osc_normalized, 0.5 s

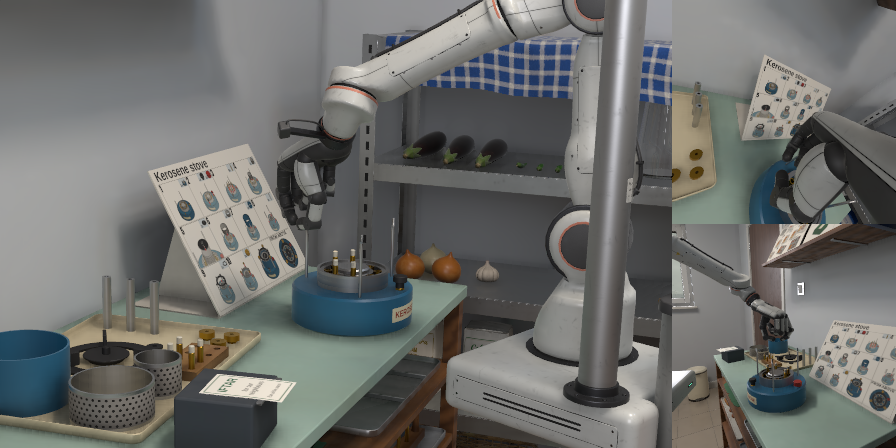R 565 126 191, 6 -3 -100, 95 -32 7, 6, tips 25 47 155, 25 87 157, 9 62 105, -14 57 94, -30 55 84. Base. Camera -789 1433 607, 68 -70 -21, -72 -70 2

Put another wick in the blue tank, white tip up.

[-0.150, 0.674, -0.274, 0.000, 0.000, 0.000, 0.91, 0.000, 0.000, 0.000, 0.000, 0.000, 0.000, 0.000, 0.000, 0.000, 0.000, 0.000, 0.000, 0.000, 0.000, 0.000, 0.000, 0.000, 0.000]
